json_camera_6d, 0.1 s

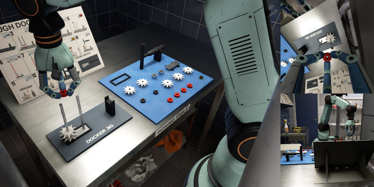R -220 -8 599, -3 76 65, -99 -12 9, 19, tips 0 -17 146, 15 8 146, -16 9 147. Base. Camera 598, 4 -76 -65
{"arm": {"position": [-0.220, -0.008, 0.599], "rotation": [-0.150, 0.641, -0.753, -0.988, -0.121, 0.094], "gripper": 0.019, "thumb": [0.000, -0.017, 0.146], "index": [0.015, 0.008, 0.146], "middle": [-0.016, 0.009, 0.147]}, "base": [0.000, 0.000, 0.000]}

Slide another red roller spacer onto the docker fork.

{"arm": {"position": [-0.231, -0.004, 0.594], "rotation": [-0.149, 0.637, -0.756, -0.988, -0.127, 0.088], "gripper": 0.004, "thumb": [0.000, -0.013, 0.145], "index": [0.009, 0.005, 0.144], "middle": [-0.008, 0.005, 0.144]}, "base": [0.000, 0.000, 0.000]}
